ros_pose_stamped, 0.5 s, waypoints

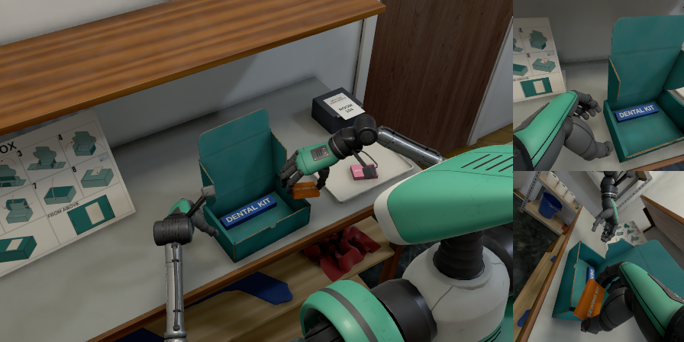R 530 -28 134, 22 14 -97, 24 95 19, 66, tips 15 -1 125, 21 79 125, 4 81 125, -13 75 121, -28 90 109. L 548 230 134, 3 -57 -82, -99 -10 4, 57, tips 15 -11 124, 21 -83 125, 4 -83 125, -13 -84 122, -27 -85 109. Base. Camera -223 529 1110, 62 -35 -70, -50 -87 -1
right_pose: {position: {x: 0.5300, y: -0.0283, z: 0.1341}, orientation: {x: 0.129, y: 0.983, z: 0.083, w: 0.101}}
right_gripper: {position: 0.0661}
right_thumb: {thumb_x: 0.0153, thumb_y: -0.0011, thumb_z: 0.1249}
right_index: {index_x: 0.0210, index_y: 0.0786, index_z: 0.1253}
right_middle: {middle_x: 0.0042, middle_y: 0.0814, middle_z: 0.1254}
right_ring: {ring_x: -0.0127, ring_y: 0.0751, ring_z: 0.1213}
right_little: {little_x: -0.0279, little_y: 0.0901, little_z: 0.1090}
left_pose: {position: {x: 0.5484, y: 0.2300, z: 0.1335}, orientation: {x: 0.712, y: -0.634, z: 0.212, w: 0.214}}
left_gripper: {position: 0.0573}
left_thumb: {thumb_x: 0.0149, thumb_y: -0.0108, thumb_z: 0.1243}
left_index: {index_x: 0.0207, index_y: -0.0831, index_z: 0.1251}
left_middle: {middle_x: 0.0043, middle_y: -0.0830, middle_z: 0.1252}
left_ring: {ring_x: -0.0126, ring_y: -0.0836, ring_z: 0.1217}
left_little: {little_x: -0.0274, little_y: -0.0854, little_z: 0.1091}
base: {forward: 0.0000, left: 0.0000, turn_left: 0.000}

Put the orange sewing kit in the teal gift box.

right_pose: {position: {x: 0.5592, y: 0.1091, z: 0.1155}, orientation: {x: 0.006, y: 0.987, z: 0.121, w: 0.102}}
right_gripper: {position: 0.0511}
right_thumb: {thumb_x: 0.0163, thumb_y: 0.0080, thumb_z: 0.1259}
right_index: {index_x: 0.0211, index_y: 0.0690, index_z: 0.1243}
right_middle: {middle_x: 0.0042, middle_y: 0.0819, middle_z: 0.1254}
right_ring: {ring_x: -0.0127, ring_y: 0.0759, ring_z: 0.1212}
right_little: {little_x: -0.0279, little_y: 0.0902, little_z: 0.1090}
left_pose: {position: {x: 0.5484, y: 0.2302, z: 0.1335}, orientation: {x: 0.712, y: -0.634, z: 0.213, w: 0.214}}
left_gripper: {position: 0.0577}
left_thumb: {thumb_x: 0.0150, thumb_y: -0.0104, thumb_z: 0.1243}
left_index: {index_x: 0.0207, index_y: -0.0833, index_z: 0.1251}
left_middle: {middle_x: 0.0043, middle_y: -0.0825, middle_z: 0.1252}
left_ring: {ring_x: -0.0127, ring_y: -0.0834, ring_z: 0.1217}
left_little: {little_x: -0.0275, little_y: -0.0854, little_z: 0.1091}
base: {forward: 0.0001, left: 0.0002, turn_left: 0.000}
